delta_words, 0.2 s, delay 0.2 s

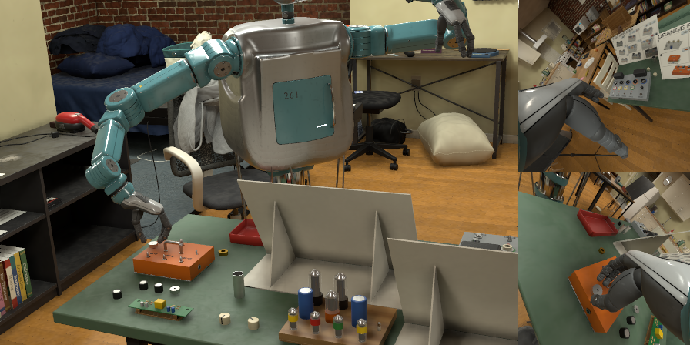R -329 731 1740, -1 100 0, 100 1 3, 29, tips 15 25 124, 24 69 125, 6 69 125. L 515 314 1960, 0 100 0, -41 0 91, 96, tips 15 12 123, 21 -106 124, 4 -106 125. Base. Camera 807, -2 31 95, 100 6 0

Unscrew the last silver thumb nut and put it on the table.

R down 1 away 1 cw 45 open 1t500499500i500500500m500500500 L right 0 tipaway 0 B500500500
